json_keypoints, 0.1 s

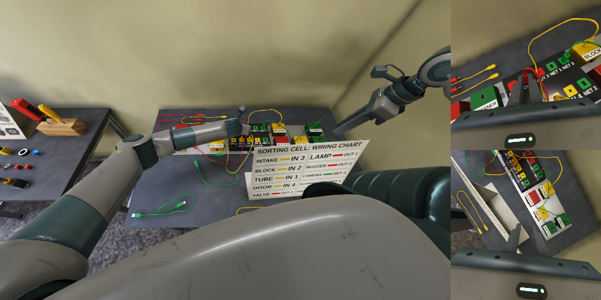R 317 -536 1095, 21 14 -97, 55 -84 0, 28. L 614 -285 869, 54 -42 -73, -62 -79 0, 13. Base. Head -19 58. Camera 116 -25 1523, 50 -17 -85, -33 -95 0
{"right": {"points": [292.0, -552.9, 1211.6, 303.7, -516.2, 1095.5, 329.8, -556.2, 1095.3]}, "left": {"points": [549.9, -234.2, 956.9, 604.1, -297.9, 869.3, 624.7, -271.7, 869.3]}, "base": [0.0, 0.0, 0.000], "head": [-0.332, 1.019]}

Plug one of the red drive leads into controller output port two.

{"right": {"points": [293.0, -553.3, 1211.2, 304.5, -516.6, 1095.1, 330.6, -556.6, 1094.8]}, "left": {"points": [551.2, -234.5, 947.8, 608.4, -292.2, 858.9, 620.8, -276.5, 858.9]}, "base": [0.0, -0.2, 0.000]}
